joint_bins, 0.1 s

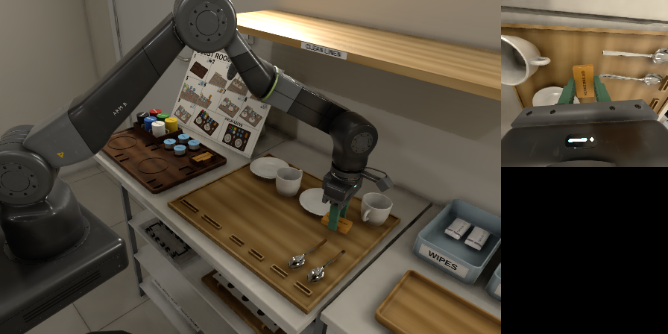R joints 37 60 59 0 61 50, 536 -437 911, 0 -1 -100, -100 -6 0, 34. Torso joints 508. Base. Camera -119 -700 1459, 66 54 -52, 65 -76 4

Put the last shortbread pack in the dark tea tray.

122 120 139 128 124 122 66 128 128 128 128
